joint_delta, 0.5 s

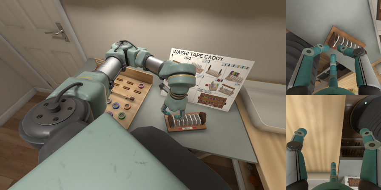R joints 84 94 -84 124 -125 108 86, 303 -470 150, 0 0 -100, 0 100 0, 142, tips 0 -82 147, 71 41 147, -71 41 147. L joints 78 36 -81 134 -140 116 72, 370 112 128, 9 -7 -99, 96 27 7, 23, tips 0 19 146, 18 -11 146, -16 -10 147. Torso joints 366. Base. Head 42 52. Camera 81 48 594, 46 41 -78, 66 -75 0

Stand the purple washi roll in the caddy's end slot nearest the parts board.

L503499502498504502498499t500484492i506497500m495498499 B500500500 E499500
